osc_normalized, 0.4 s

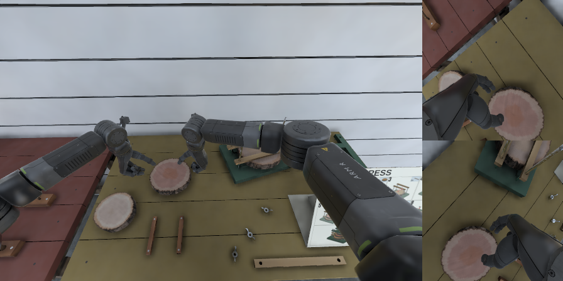R 474 80 105, -2 64 -77, 3 -77 -64, 60, tips 15 10 124, 24 84 125, 6 85 125, -10 41 66, -22 39 60. L 469 249 105, 2 -65 -76, 2 -76 65, 60, tips 15 -9 124, 23 -84 125, 6 -84 125, -10 -40 66, -21 -39 59. Base. Camera 73 -1 685, 68 -3 -73, -4 -100 0

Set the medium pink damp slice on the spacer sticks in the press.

[0.000, 0.042, -0.209, 0.000, 0.000, 0.000, -0.25, 0.000, 0.000, 0.000, 0.000, 0.000, 0.000, 0.000, 0.000, 0.000, 0.000, 0.000, 0.000, 0.000, 0.000, 0.000, 0.008, -0.050, -0.204, 0.000, 0.000, 0.000, -0.25, 0.000, 0.000, 0.000, 0.000, 0.000, 0.000, 0.000, 0.000, 0.000, 0.000, 0.000, 0.000, 0.000, 0.000, 0.000, 0.000, 0.000, 0.000]
